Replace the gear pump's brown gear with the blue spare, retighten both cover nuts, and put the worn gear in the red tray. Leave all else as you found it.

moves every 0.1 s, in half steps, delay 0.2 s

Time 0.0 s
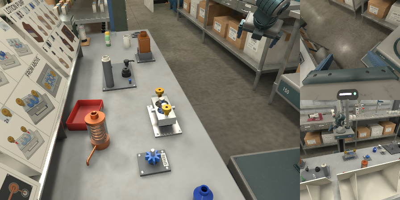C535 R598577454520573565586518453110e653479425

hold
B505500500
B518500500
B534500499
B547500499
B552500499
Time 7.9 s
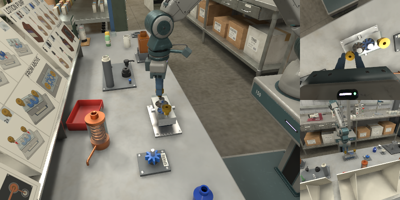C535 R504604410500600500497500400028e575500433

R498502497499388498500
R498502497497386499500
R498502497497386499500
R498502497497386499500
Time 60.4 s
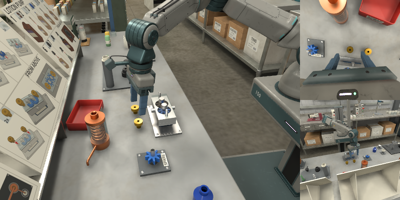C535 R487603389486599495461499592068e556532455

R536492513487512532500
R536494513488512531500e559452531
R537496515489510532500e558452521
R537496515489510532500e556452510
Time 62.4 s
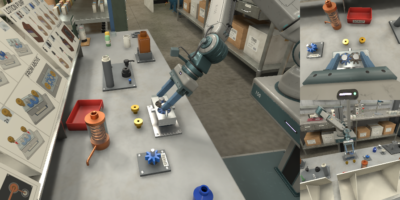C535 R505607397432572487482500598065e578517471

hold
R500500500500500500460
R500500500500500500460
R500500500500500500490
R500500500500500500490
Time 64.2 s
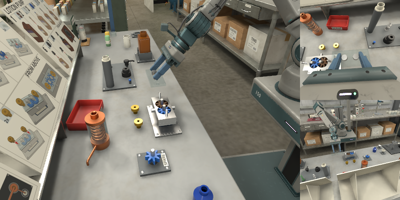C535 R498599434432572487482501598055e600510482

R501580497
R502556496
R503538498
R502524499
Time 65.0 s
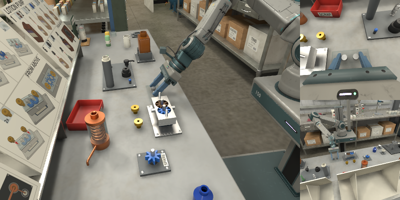C535 R497621439431572488482500598055e593533496

hold
hold
hold
R500500500500500500513
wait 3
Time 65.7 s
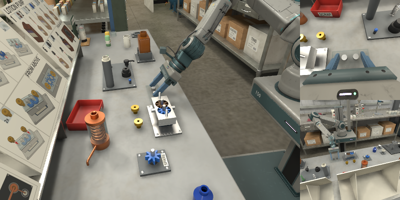C535 R497621439432572488482500598068e593533496

R500494500
R500474500
R500450500
R501422497
R502408485e530402442
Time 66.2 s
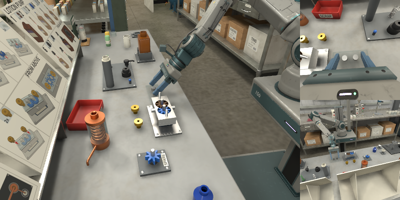C535 R497618439431572488482500598068e594531495

R508418455e518418442
R514442423e498448452
R517472402e475478464
R519492394e459498469
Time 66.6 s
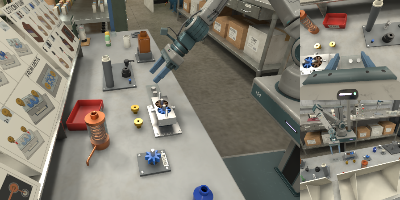C535 R499600430431572488482500598068e598511483

R519500394500498500500e449504468
R518502400e448504466
R514506423e454508472
R508510448e464512480
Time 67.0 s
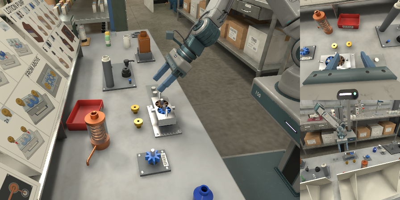C535 R502599411432572487482500598068e592511477

R506508475e482508490
Re493502497
hold
hold
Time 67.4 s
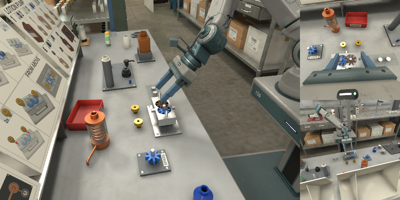C535 R504601401432572487482500598068e584512473

R498504501500500500460
R498510501502500499460
R498518501502500499471
R500526500
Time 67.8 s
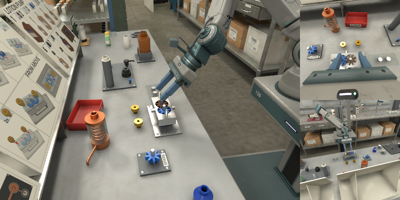C535 R504601402432572487481500598038e584512473

R500532500
R502534499
R500522500
R500508500
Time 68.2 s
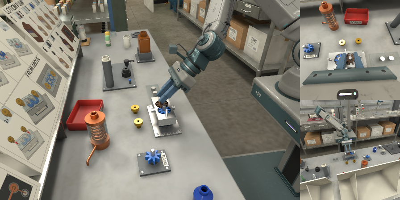C535 R504607402432572488482499598024e579517474

hold
hold
R500500500499500498476
hold
hold
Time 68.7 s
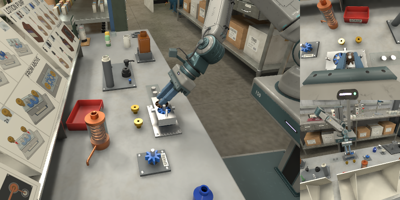C535 R504609402432572488482500598024e579518474

hold
R500486500e508496502
R500462500
R487440501
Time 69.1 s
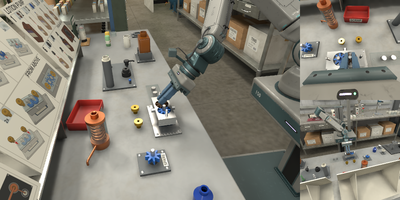C535 R504609402432573487482500598010e579518474

R466428502
R436442502e506474475
R409470502e471510483
R393494503e448534485
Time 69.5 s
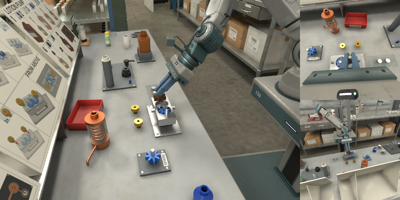C535 R501598402432573487481500598010e585510471

R389500503499500503500e443542484
R392500504e442546482
R390502505e441550480
R390510505e439558477
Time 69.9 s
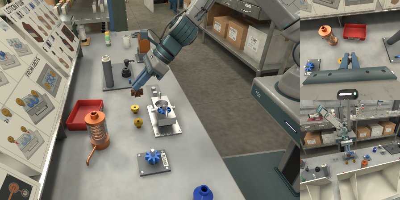C535 R480594402433573487481500598010e576515467

R392518504e436564473
R396528503e437570471
R401538503e438578468
R415540503e447574467
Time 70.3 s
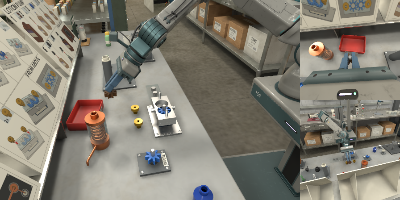C535 R457596403432572487481501598010e563527462

R436536502e459560471
R461524501e476536480
R482512502e489516490
Re496506498
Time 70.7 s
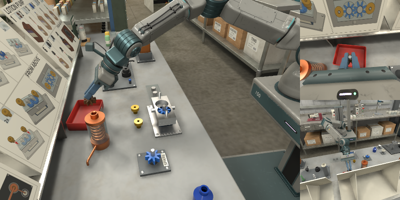C535 R439603403432572486481501598010e553541456

hold
hold
R502520499502500499500
R502540499
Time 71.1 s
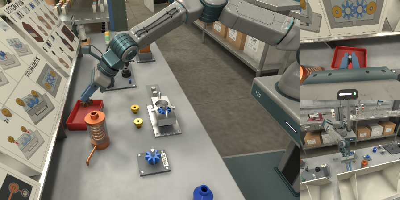C535 R437605404432572487481501598010e551543455

R500546500
R500540500
R502530499
R502522499e497514502
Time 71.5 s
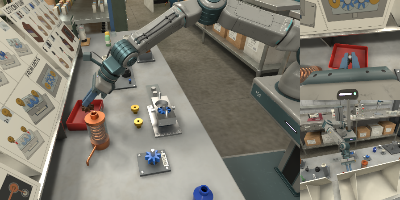C535 R437612404432572487482500598010e550546454

R500512500
hold
hold
R500500500
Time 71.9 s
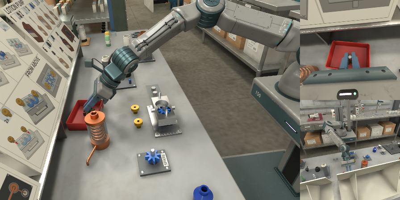C535 R437615404432572487482500598010e549548455

hold
hold
hold
R500500500500500500520
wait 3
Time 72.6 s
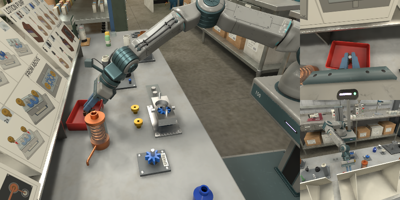C535 R437615403432572487482500598012e550548454

R500492500
R498470501
R506442501
R518418498500498500500e522454512
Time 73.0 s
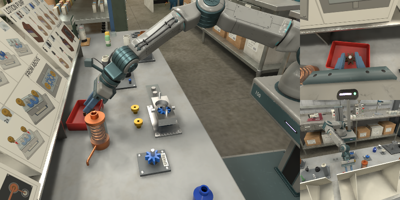C535 R437613403432572487481500598030e550547454

R539416490500494500500e531446523
R570444485500490500500e542440533
R596474476500486500500e549438538
R606492470500484500500e550444535
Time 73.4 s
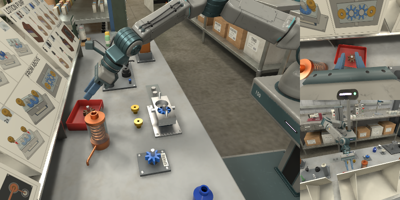C535 R445598402433572485478500597030e556536459

R605498461500484500500e544450525
R599502448499484498500
R590502432497482499500
R580502420497482499500e509478488
